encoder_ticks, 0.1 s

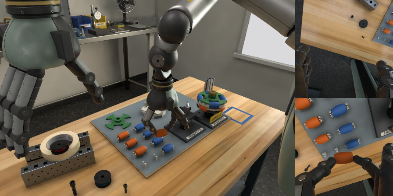R joints 119 12 -115 115 -62 19 -46, 422 -19 124, -1 -1 -100, -54 -84 2, 33, tips 0 -25 144, 23 84 143, 0 26 147, -23 80 144. L joints -14 143 35 117 -69 49 -119, 430 280 337, 0 0 -100, 0 -100 0, 126, tips 0 76 145, 23 -74 147, 0 -74 147, -23 -74 147. Torso joints 676. Base. Camera 168 413 513, 51 -71 -49, -81 -58 0
3405,2183,745,3361,1341,2266,1526,33,0,-25,144,23,84,143,0,26,147,-23,80,144,1893,3674,2446,3384,1260,2604,689,126,0,76,145,23,-74,147,0,-74,147,-23,-74,147,676,0,0,2048

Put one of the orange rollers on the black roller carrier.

3444,2273,753,3413,1307,2301,1657,18,0,-1,135,23,88,140,0,-15,127,-23,78,145,1892,3673,2445,3386,1260,2602,689,126,0,76,145,23,-74,147,0,-74,147,-23,-74,147,677,0,0,2048
